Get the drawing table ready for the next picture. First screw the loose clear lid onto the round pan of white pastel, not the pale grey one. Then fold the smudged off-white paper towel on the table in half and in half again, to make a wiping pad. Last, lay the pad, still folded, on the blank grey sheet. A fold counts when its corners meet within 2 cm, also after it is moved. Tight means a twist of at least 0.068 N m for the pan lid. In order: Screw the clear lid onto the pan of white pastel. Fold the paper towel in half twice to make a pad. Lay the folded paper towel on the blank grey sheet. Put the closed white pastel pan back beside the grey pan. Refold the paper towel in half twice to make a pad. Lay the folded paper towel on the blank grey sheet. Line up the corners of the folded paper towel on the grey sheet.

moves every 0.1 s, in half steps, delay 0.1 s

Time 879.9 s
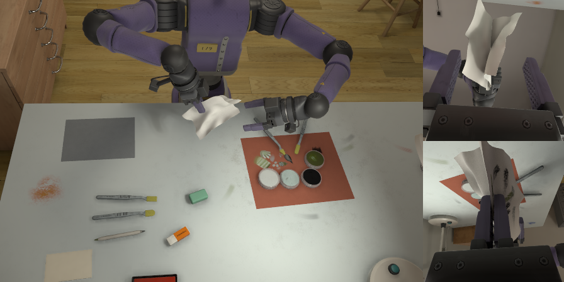C557 R514697403539592496509500600002e448658434 L542695401412546508491500400068e609676448

R500498502500500518500 L467432507500500482500
R500498504501500516500 L453450504497500484500
R498498502501500512500 L448474504497500488500
R498500502501500510500 L443504505499500492500
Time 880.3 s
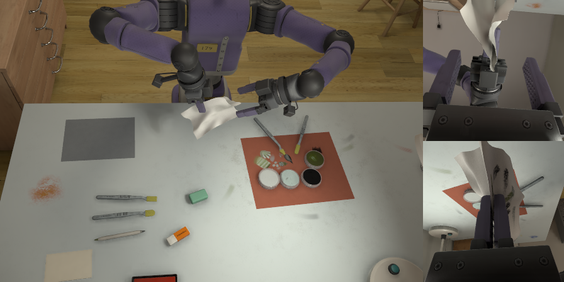C557 R514696403527596497509501600002e452655433 L533684402418557507491500400068e604667444

R500500504501500510500 L441528507500500496482
L445536507500500498500
L453534506500500500460
L471522506500500500460
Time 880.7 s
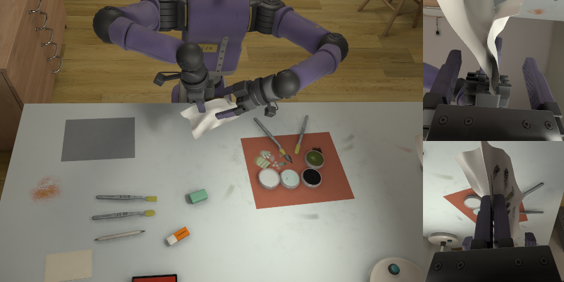C557 R514697403522597497509500600002e454654432 L521691402419559508491500400052e598668439

L488508505500500500472
hold
hold
L502500502500500500485
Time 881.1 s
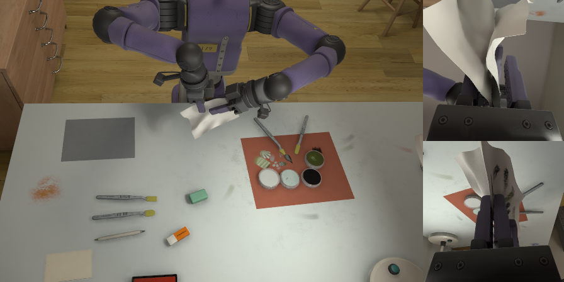C557 R514697403523597497509500600002e454654432 L519692403420559508491500400024e598668439

hold
hold
L500498504498500500497
hold
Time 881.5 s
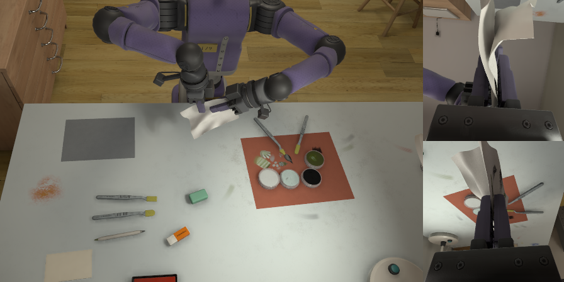C557 R514697403523597497509500600002e454654432 L520693403420559507491500400002e598668439

L500498502500500500507
hold
hold
hold
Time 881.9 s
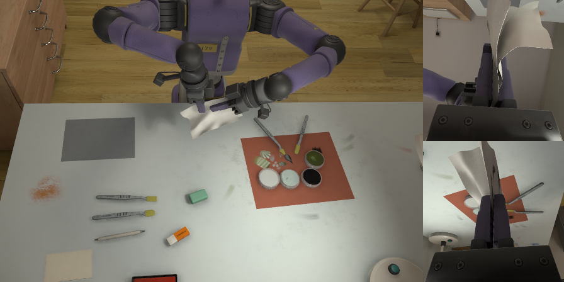C557 R514697403523597497509500600002e454654432 L520692402420559508491500400008e598668439

hold
L500500504500500500495
hold
hold
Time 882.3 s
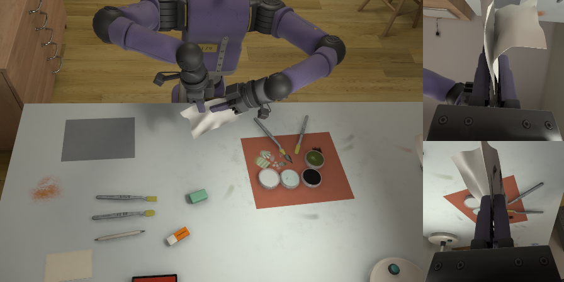C557 R514697403523597498509500600002e454654432 L519693403420559508491500400006e598668439

hold
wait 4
R500498502500500500516
hold
hold
